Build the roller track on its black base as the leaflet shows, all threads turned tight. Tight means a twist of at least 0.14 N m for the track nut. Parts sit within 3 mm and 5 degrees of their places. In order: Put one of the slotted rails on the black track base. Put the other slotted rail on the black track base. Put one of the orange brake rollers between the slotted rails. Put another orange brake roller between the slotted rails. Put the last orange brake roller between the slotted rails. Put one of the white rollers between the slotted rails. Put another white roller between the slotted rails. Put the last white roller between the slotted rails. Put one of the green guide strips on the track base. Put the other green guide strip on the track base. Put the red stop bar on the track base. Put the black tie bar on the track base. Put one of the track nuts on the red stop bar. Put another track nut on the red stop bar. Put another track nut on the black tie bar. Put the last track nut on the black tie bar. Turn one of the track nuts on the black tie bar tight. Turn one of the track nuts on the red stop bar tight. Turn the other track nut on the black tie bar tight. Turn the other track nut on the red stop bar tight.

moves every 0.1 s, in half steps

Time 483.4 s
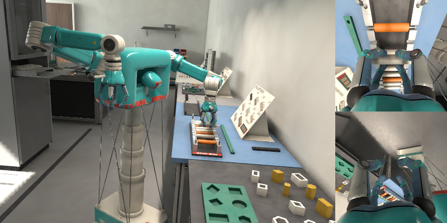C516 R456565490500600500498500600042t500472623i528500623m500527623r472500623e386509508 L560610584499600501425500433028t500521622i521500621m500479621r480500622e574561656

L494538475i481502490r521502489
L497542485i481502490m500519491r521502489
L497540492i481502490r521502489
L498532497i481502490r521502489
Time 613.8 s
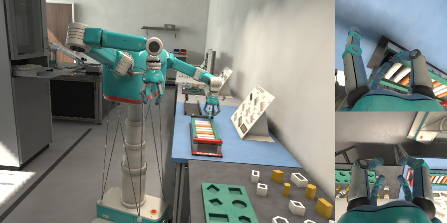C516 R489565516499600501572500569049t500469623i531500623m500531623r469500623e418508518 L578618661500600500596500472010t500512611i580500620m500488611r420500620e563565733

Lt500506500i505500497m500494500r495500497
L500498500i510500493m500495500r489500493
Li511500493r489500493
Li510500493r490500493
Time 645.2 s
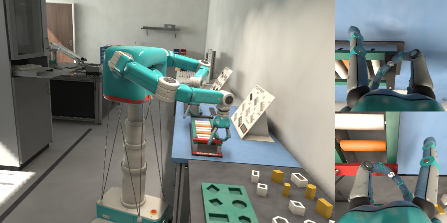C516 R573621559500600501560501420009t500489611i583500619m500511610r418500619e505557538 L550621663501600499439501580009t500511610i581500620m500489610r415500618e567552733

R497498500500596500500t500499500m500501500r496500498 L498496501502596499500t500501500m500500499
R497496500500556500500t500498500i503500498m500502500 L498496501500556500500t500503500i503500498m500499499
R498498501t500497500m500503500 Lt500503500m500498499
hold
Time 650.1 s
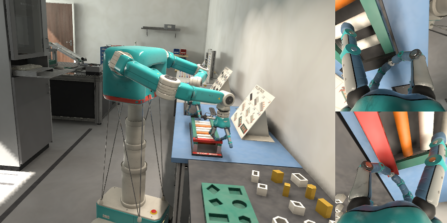C516 R573621559500600500596500529008t500489610i591500613m500511609r409500613e506554538 L550621663501600500405501470008t500511609i588500616m500490609r414500617e564560734

R498496501500610500500t500506497i495500504m500491495r505500504 L498496501500610500500t500496498i494500504m500507496r504500503
R500496503500610500500t500505497i494500504m500492495r505500504 L498496501500610500500i496500502m500506496r504500502
R500496503500610500500i494500504m500493496r506500504 L498498501500610500500i497500502r504500502
R500496503500610500500t500504497i494500504m500494496r503500502e501502502 L498498501502610499500t500497498i497500502m500506496r501500501
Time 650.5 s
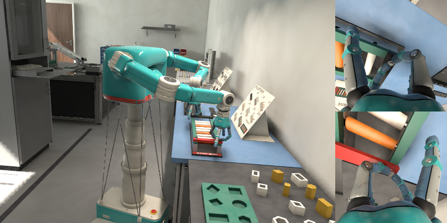C516 R573621559499600500587501450008t500489610i585500617m500511610r415500617e506556539 L550621663501600499413501549008t500511610i583500619m500489610r419500620e566554733

R500496503500610500500t500503498i498500502m500496498r501500500 L498496501502610499500t500498499i498500501m500504498
R498496501500610500500t500501500i502500499m500499500r498500498 L498496501500610500500t500499500i500500499m500501500
R500496503498596501500t500499500i503500498m500501500r497500498 L498498501500596500500t500501500i502500499m500499500
R501498502497556500500t500498500m500502500 L498498501500556500500t500503500m500498500r499500499
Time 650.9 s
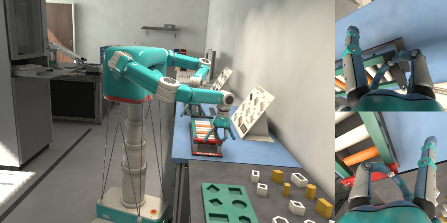C516 R574621559499600500532501405012t500487611i584500618m500512611r413500616e505557539 L550620663500600499468501595011t500512610i583500619m500488611r417500619e568549732

R500498500499518498500t500497499i500500499m500503499 Lm500498499
Ri499500500m500502499 Lr498500498
Lr497500498
Rt500499500i508500495m500501500r497500498 Li500500499r497500498
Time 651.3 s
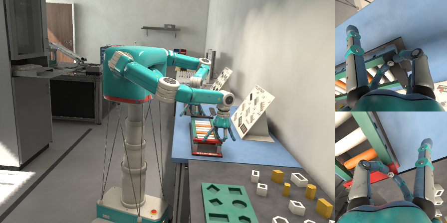C516 R574621559500600500529500404016t500485610i580500621m500514610r412500615e505557539 L550621663500600499470501595015t500514610i583500619m500486610r420500620e568549732

Rt500499501m500501501r494500496 Li501500499
R497498500500468500500i514500489m500502501r494500495 L498498501500468500500i500500499
R498496501500424500500 L498498501500424500500t500501500i507500496m500499501r494500496
R498496501500398500500m500501501r497500497e504488499 L497498500500398500500i509500493m500498501r488500491
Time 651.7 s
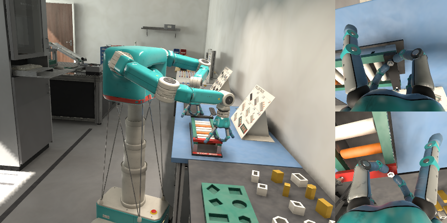C516 R573621559500600500561500421018t500484611i590500614m500516611r408500612e505557539 L550621663500600500438500579015t500515610i587500616m500486610r418500620e567550732

R498496501500392500500r497500497 L498496501500392500500t500501501i510500493r489500493
R500496500500390500500i505500496 L498496501500390500500t500501501i503500497
R498498501500390500500 L497498500500390500500i504500497r491500492
R498498501500390500500i505500496 L497498500500390500500r495500495
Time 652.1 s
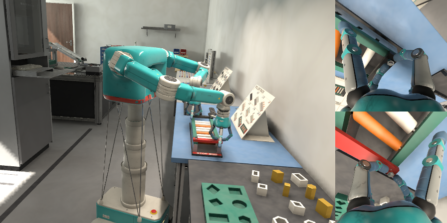C516 R573621559500600500599500490019t500484611i594500611m500516611r408500613e506555539 L550621663500600500400500509018t500516611i591500613m500484611r408500612e566556733

R498496501500390500500 L500498500500390500500r495500496
R500496500500390500500e502488499 L500498500500390500500i503500497
R498496501500390500500t500502500m500498500r495500496 L498498501500390500500t500498500i503500497m500501501
R497496500500390500500t500501499m500498499 L497498500499390498500t500499499m500501499
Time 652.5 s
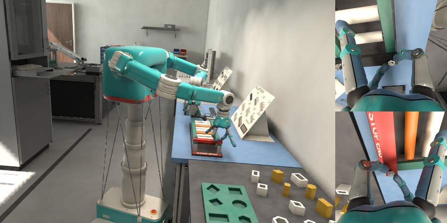C516 R574621559500600500575500566017t500485611i595500609m500515611r407500611e506554538 L550620663500600500425500434017t500515611i593500612m500484611r404500609e564561734

R497498500500392500500t500507496i499500500m500490494r497500498 L497498500499394498500t500493496i502500498m500510494r502500501
R500498500500454500500t500504500i501500499m500496500r498500498 L497498500500456500500t500488491i499500500m500518486r504500503
R498498501500542500500t500505497i500500499m500492495r500500499 L498498501500542500500t500485488i497500502m500522482r505500504
R498496501500596500500t500508494i499500501m500487490r503500503e497500500 L498496501500594500500t500489492i496500503m500516487r505500504
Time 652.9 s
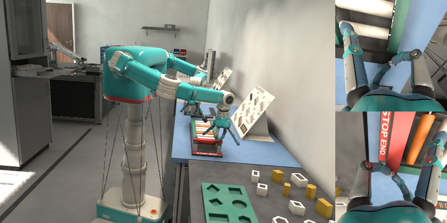C516 R574621559500600500569500572009t500488610i593500611m500511610r405500610e506554538 L550621663501600500431500427008t500511608i588500615m500489608r408500612e563564735

R497498500500610500500t500508493i496500503m500487489r505500504 L498496501500608500500t500490494i497500502m500515490r505500504
R498496501500610500500t500508494i495500504m500487491r505500504 L498496501500610500500t500491494i498500501m500514490r505500504
R498496501500610500500t500507496i495500504m500488493r505500504 L498496501500610500500t500492494m500513491r506500504
R498496501500610500500i495500504m500489493r506500504e497502500 L498498501500610500500t500493494i501500499m500512491r506500504
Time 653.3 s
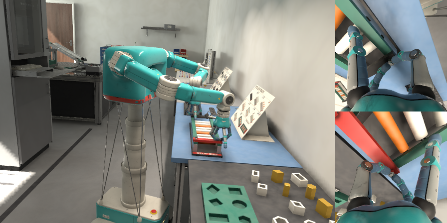C516 R574621559500600500600500499008t500489610i588500615m500510609r411500614e506555539 L550621663501600500400501500008t500511609i582500620m500489609r414500617e565557734

R498496501500610500500t500506496m500490494r506500504 L498498501500610500500t500494495m500511492r506500504
R498496501500610500500t500506496m500491494r506500504 L498496501500610500500t500494496m500510493r505500503
R500496503500610500500t500505497m500493495r505500503 L498496501500610500500t500495496m500509494
R500496503500610500500t500502499i501500500m500497498r501500500 L498496501500610500500t500498498i502500499m500504497r500500499
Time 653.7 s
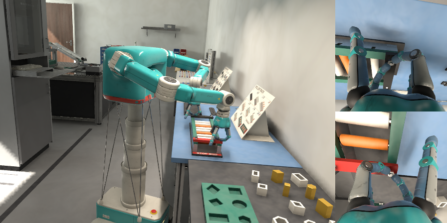C516 R573621559499600500568501427009t500488610i585500617m500511610r418500619e505556539 L550621663500600499432501573008t500511609i581500620m500489609r420500620e567552732

R500498503500606500500t500499500m500501500r497500498e498504501 L498496501500606500500t500501500i501500500m500500499r497500498
R500498503500544500500t500498500m500502500 L498496501500544500500t500502500m500499500
R500496500500458500500t500497500m500503500 L500498503500460500500t500502500m500498500
R498496501499406498500 L498498501500406500500
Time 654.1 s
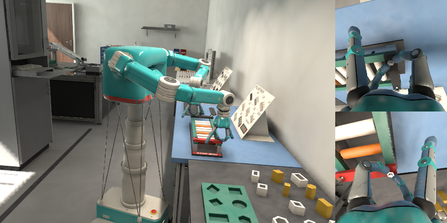C516 R574621559499600501561501421014t500486610i585500618m500513610r414500617e506557539 L550621663500600499439500579013t500513610i581500620m500487609r417500618e567550732

R497496500499392498500i503500498m500502500r498500499 L498498501500390500500t500501500i503500498m500499500r497500499
R497498500500390500500t500499500i504500497r494500496 L497498500500390500500t500501500m500499500
R498498501500390500500i509500493m500502501r493500494e502490499 L497498500500392500500i502500499
R498498501500390500500t500499501i507500494r493500495 L498498501500390500500r499500499
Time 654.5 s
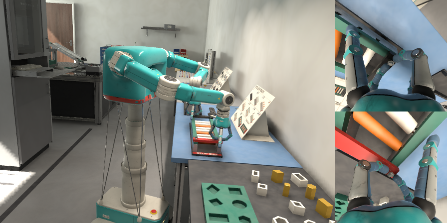C516 R573621559500600500600500490017t500485610i588500615m500515610r409500613e506555538 L550621663500600500400500509015t500514610i584500618m500486609r414500617e566556733

R499496498500390500500r495500496 L498498501500390500500t500501501i507500495m500499501r495500496
R500496500500390500500i504500497r496500497 L497496500500390500500m500499501r494500495
R498496501500392500500t500502500i507500494m500499500 L497496500500390500500t500500501i510500492r490500492
R498496501500390500500t500502499m500498499e502490499 L498498501500390500500i509500493m500501500r493500494
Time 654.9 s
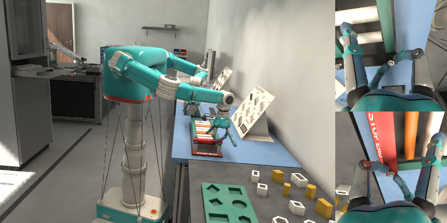C516 R573621559500600500576500565017t500485611i593500612m500515611r404500609e506554538 L550620663500600500425500434016t500515611i590500614m500485610r406500611e564561734

R498496501500392500500t500507496i503500497m500490494r501500501 L498498501499394498500t500494497i506500495m500509495r498500499
R498496501500454500500t500503500i503500497m500496500r500500499 L498498501499456498500t500497501i504500496m500503501r498500498
R497498500500542500500t500505497i501500499m500493496r501500501 L497498500500542500500t500495497i501500499m500506496r501500501
R497498500500596500500t500509493i499500500m500488491r503500503 L500496500500594500500t500491493i497500503m500512491r505500504
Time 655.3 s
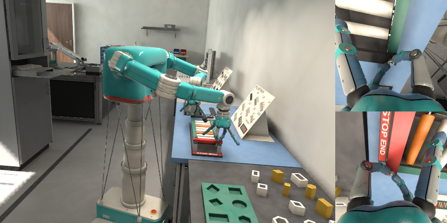C516 R574621559500600500569500572010t500488610i592500612m500511609r406500610e506553538 L550621663500600500431500427009t500512610i595500610m500489609r405500610e563563735

R498498501500610500500t500510492i497500503m500485488r505500504 L500498500500610500500i495500504m500513490
R498498501500610500500t500510494i496500503m500486490r506500505e501502502 L498496501500610500500t500492494i495500504m500513491r505500504
R498498501500610500500t500509494i496500503m500487491r505500504 L498496501500608500500t500492495i495500504m500512492r505500504
R498498501500610500500t500508495m500488492r505500504 L498496501500610500500t500493496i495500504r506500504
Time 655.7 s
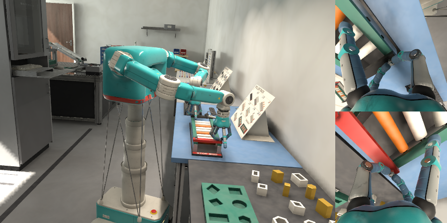C516 R573621559500600500600500499009t500489610i588500616m500511609r411500615e506554538 L550621663500600500400500500008t500511610i589500614m500489609r411500615e565557734

R498498501500610500500t500507495i496500502m500490493 L498496501499610498500t500494496i494500504m500510493r506500504
R498498501500610500500t500506496i498500501m500491494r503500502 L498496501500610497500t500494496r506500504
R498498501498610501500m500492495e502502503 L498496501502610499500t500495497i498500501m500508495r505500503
R500498503500608500500t500503499m500496498r499500500 L498496501500610500500t500498499i501500499m500504498r501500500
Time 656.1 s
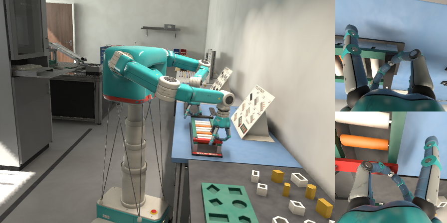C516 R573621559499600500568501427009t500488610i585500617m500511609r415500618e506556539 L550621663501600500432501573008t500511610i584500618m500489610r418500619e567552732

R500498503500606500500t500499500m500501500 L498496501500606500500t500501500i502500499m500500499r497500498
R498498501500546500500t500498500m500502500 L498498501500544500500t500502500m500498500
R500498500500458500500t500497500m500503500 L498498501500458500500t500503500i501500499m500498500
R500498500500406500500m500502500 L498498501500406500500i501500500m500498500
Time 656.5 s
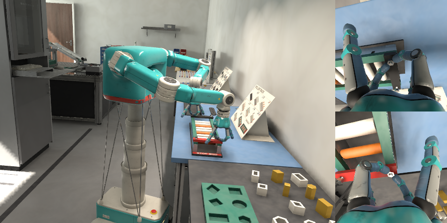C516 R574621559499600500561501421014t500486610i585500617m500513610r415500618e505557539 L550621663501600499438501579013t500514610i586500617m500487610r415500617e567550732

R498496501499392498500e503488498 L498498501500392500500
R497496500499390498500t500499500i505500497r495500496 L498498501500390500500
R499496498500390500500i508500494m500502501r493500495 L497496500500390500500
R498496501501390502500i508500494 L497498500498392501500t500501500i504500497m500499500r495500496
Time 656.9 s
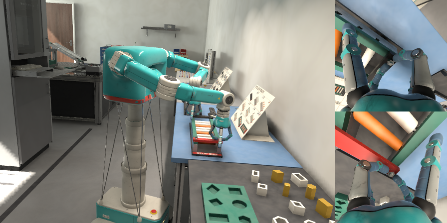C516 R574621559500600500600500490017t500485610i591500613m500515610r412500616e506555538 L550620663501600500400501509015t500514610i587500616m500486610r414500617e566556733

R498496501500390500500 L500498500498392501500i506500495m500499501r492500494
R498496501500390500500t500499501i505500495m500501501r496500497 L498498501500390500500i507500494m500499501r492500494
R498498501500392500500t500501501m500499501r494500495e502490499 L497498500500390500500t500499501i506500495m500500501r493500494
R498498501500392500500t500501500m500499500 L497498500500390500500t500499500m500501500
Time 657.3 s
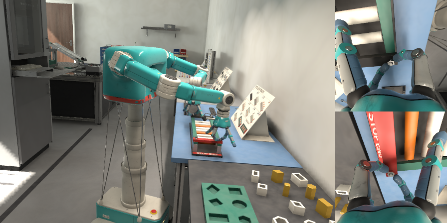C516 R573621559500600500576500565017t500485611i593500611m500515611r406500611e506554538 L550621663500600500425500434016t500515611i595500610m500485611r406500610e564561734

R500496500500392500500t500507496i501500499m500490494r498500498 L498498501500394500500t500494497i500500501m500509495r500500501
R500496500500454500500t500503500i503500497m500496500r499500499 L498498501500456500500t500488492i495500504m500518487r503500503
R497498500500542500500t500505497i502500498m500492495r501500500 L498496501500542500500t500486489m500521483r505500504
R497498500500594500500t500508494i499500500m500488491r504500504 L500496500499594498500t500490492i493500505m500515488r505500504
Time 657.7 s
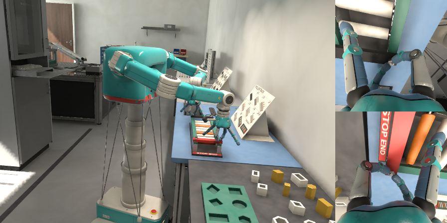C516 R574621559500600500569500572009t500488610i592500613m500511609r406500610e506554538 L550621663500600500431500427008t500511609i588500615m500489609r409500612e563564735

R497498500500610500500i497500502r505500504e500502500 L500496500499608498500t500492495i496500503m500512492r505500504
R498498501500610500500t500508495i496500503m500488492r505500504 L500496500500610500500t500493496i498500501m500511493r506500504
R498496501500610500500i498500502m500489493r505500504 L498496501502610499500
R498498501500610500500t500507495i499500501r506500504 L498496501500610500500t500494496m500509494r506500504
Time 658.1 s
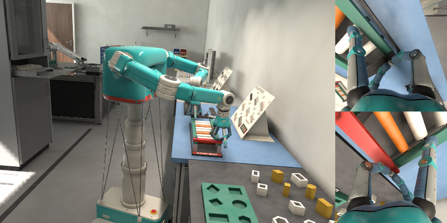C516 R573621559499600500600501499009t500488610i586500617m500511609r411500615e506555538 L550621663501600500400501500008t500511610i582500619m500489609r415500617e565558734

R500498503500610500500t500507496m500491494r506500504 L498496501500610500500t500495496r506500503
R500498503500610500500t500506496r506500504e498502501 L498496501500610500500t500495497i503500498m500508495r506500503
R500498503500610500500t500505497m500493496r505500503 L498496501502610499500t500496497m500507495r504500502
R500498503500610500500t500502498m500497498r501500500 L498496501502610499500t500498499i502500499m500503498r499500500
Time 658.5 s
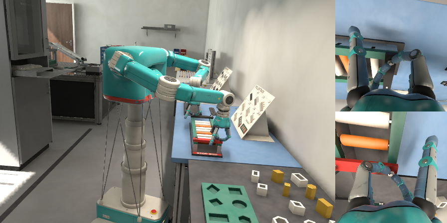C516 R573621559499600500568501426009t500488610i586500617m500511610r418500619e506556539 L550621663501600500432501573008t500511610i581500620m500489610r421500620e567552732

R500498503500608500500t500499500m500501500r497500498 L498496501500608500500t500501500i501500500m500500499r496500498
R500498503499576498500t500498500m500502500 L498498501500576500500t500502500m500499500
R500498500499534498500t500497500m500503500 L498498501500534500500t500503500m500498500r498500499
R500496500500508500500 Li499500500
